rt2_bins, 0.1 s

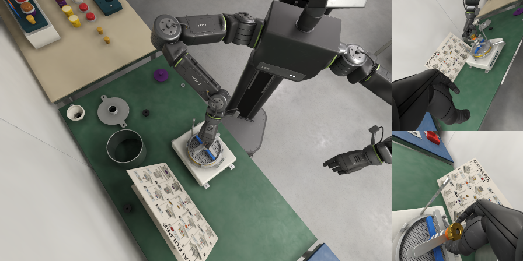R 478 -199 978, -1 -1 -100, 100 -1 -1, 23, tips 11 15 104, 12 63 106, 5 38 53, -8 35 48, -18 35 42. L 463 240 1102, 0 0 -100, -50 87 0, 22, tips 12 -15 104, 12 -63 105, 5 -36 62, -8 -34 55, -18 -33 50. Base. Camera 789 -224 1844, -36 -4 -93, -29 95 7

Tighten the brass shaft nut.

0 128 128 128 127 129 163 179 128 127 128 128 128 128 128 128 130 128 127 129 128 128 129 128 128 128 128 128 128 184 128 128 128 128 128 128 128 128 128 128 128 128 128 128 128 128 128 128
